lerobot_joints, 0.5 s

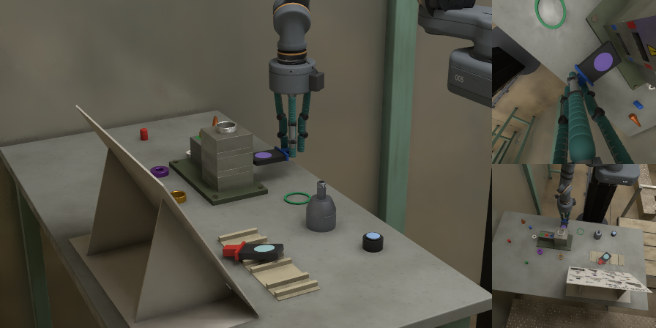R joints 73 -50 45 120 -6 18 -117, 398 -280 63, -1 0 -100, 100 0 -1, 26. Torso joints 869. Camera 1237 1213 719, -40 -83 -38, -90 44 -2
{"j1.pos": 73.3, "j2.pos": -49.7, "j3.pos": 45.0, "j4.pos": 119.9, "j5.pos": -5.7, "j6.pos": 18.0, "j7.pos": -116.8, "grip.pos": 21, "t1.pos": 868.5}

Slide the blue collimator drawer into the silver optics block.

{"j1.pos": 71.1, "j2.pos": -48.1, "j3.pos": 46.1, "j4.pos": 115.7, "j5.pos": -5.6, "j6.pos": 21.1, "j7.pos": -118.9, "grip.pos": 1, "t1.pos": 868.6}
